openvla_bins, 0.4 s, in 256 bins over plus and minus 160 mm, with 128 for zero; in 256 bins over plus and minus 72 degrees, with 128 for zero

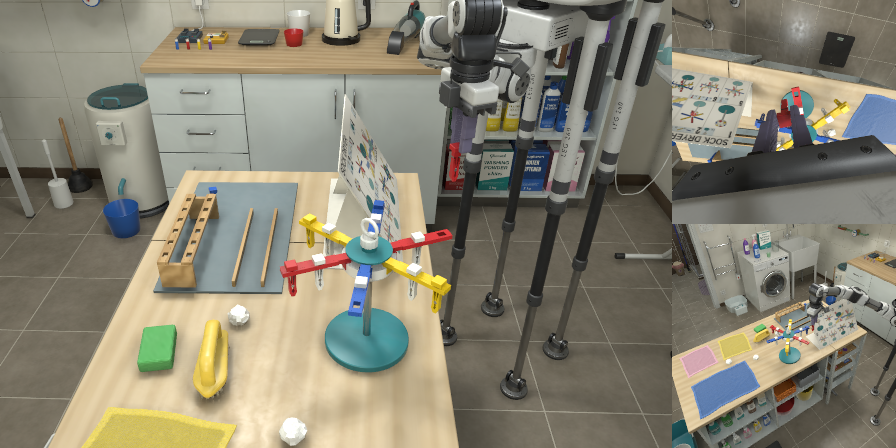R 222 -144 1050, 0 82 57, 35 53 -77, 19. Base. Camera 1741, -1 -82 -57

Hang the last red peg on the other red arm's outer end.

123 156 134 128 128 128 0 128 128 128
